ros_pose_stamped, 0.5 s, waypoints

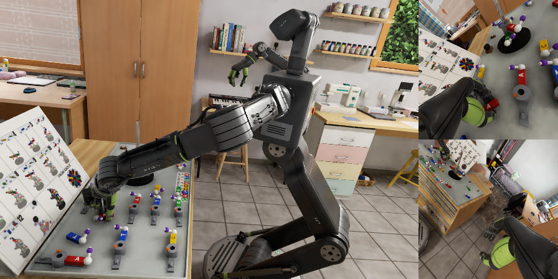R 357 -333 309, 0 0 -100, 71 70 0, 32, tips 15 23 124, 24 70 126, 6 70 125, -10 40 66, -21 39 60. L 367 585 21, 0 1 -100, -92 40 1, 18, tips 15 -29 125, 24 -63 125, 6 -62 125, -10 -41 66, -21 -39 60. Base. Camera -147 1041 547, 39 -84 -37, -88 -46 11
right_pose: {position: {x: 0.3573, y: -0.3325, z: 0.3085}, orientation: {x: -0.385, y: -0.923, z: 0.002, w: 0.000}}
right_gripper: {position: 0.0316}
right_thumb: {thumb_x: 0.0147, thumb_y: 0.0235, thumb_z: 0.1241}
right_index: {index_x: 0.0239, index_y: 0.0699, index_z: 0.1256}
right_middle: {middle_x: 0.0061, middle_y: 0.0702, middle_z: 0.1250}
right_ring: {ring_x: -0.0095, ring_y: 0.0402, ring_z: 0.0658}
right_little: {little_x: -0.0214, little_y: 0.0391, little_z: 0.0596}
left_pose: {position: {x: 0.3673, y: 0.5853, z: 0.0209}, orientation: {x: -0.549, y: 0.836, z: 0.003, w: 0.000}}
left_gripper: {position: 0.0184}
left_thumb: {thumb_x: 0.0151, thumb_y: -0.0290, thumb_z: 0.1247}
left_index: {index_x: 0.0236, index_y: -0.0626, index_z: 0.1253}
left_middle: {middle_x: 0.0064, middle_y: -0.0623, middle_z: 0.1251}
left_ring: {ring_x: -0.0098, ring_y: -0.0405, ring_z: 0.0660}
left_little: {little_x: -0.0213, little_y: -0.0393, little_z: 0.0596}
base: {forward: 0.0000, left: 0.0000, turn_left: 0.000}

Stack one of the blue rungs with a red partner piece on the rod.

right_pose: {position: {x: 0.3582, y: -0.3320, z: 0.3084}, orientation: {x: -0.385, y: -0.923, z: 0.002, w: 0.001}}
right_gripper: {position: 0.0319}
right_thumb: {thumb_x: 0.0146, thumb_y: 0.0234, thumb_z: 0.1241}
right_index: {index_x: 0.0239, index_y: 0.0707, index_z: 0.1257}
right_ring: {ring_x: -0.0096, ring_y: 0.0406, ring_z: 0.0652}
right_little: {little_x: -0.0214, little_y: 0.0387, little_z: 0.0597}
left_pose: {position: {x: 0.3682, y: 0.5846, z: 0.0201}, orientation: {x: -0.548, y: 0.836, z: -0.001, w: 0.003}}
left_gripper: {position: 0.0000}
left_thumb: {thumb_x: 0.0157, thumb_y: -0.0422, thumb_z: 0.1220}
left_index: {index_x: 0.0233, index_y: -0.0553, index_z: 0.1243}
left_middle: {middle_x: 0.0060, middle_y: -0.0551, middle_z: 0.1238}
left_ring: {ring_x: -0.0098, ring_y: -0.0399, ring_z: 0.0652}
left_little: {little_x: -0.0215, little_y: -0.0392, little_z: 0.0593}
base: {forward: 0.0001, left: 0.0002, turn_left: -0.001}
